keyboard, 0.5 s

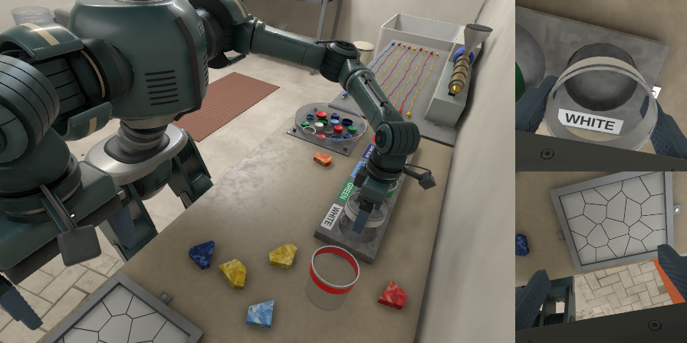R -176 329 198, 0 100 0, -52 0 -85, 110. L 281 512 483, 0 100 0, -52 0 -85, 86. Base. Camera 585, 5 64 77, 100 -7 0

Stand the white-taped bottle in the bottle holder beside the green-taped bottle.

L> f1 z15
